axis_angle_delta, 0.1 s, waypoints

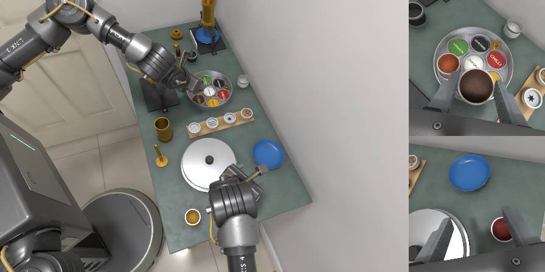R 572 -339 996, 64 7 -77, 10 -99 0, 70. L 680 48 1002, 63 11 -77, 18 -98 0, 49. Base. Camera 312 -404 1697, 31 33 -89, 76 -65 2

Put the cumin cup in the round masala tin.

right position: 0.1 0.0 0.0; rotation: 0.04 0.01 -1.00 0.3
left position: 1.4 0.8 -3.2; rotation: 0.29 -0.03 0.96 1.6; gripper: 4.2
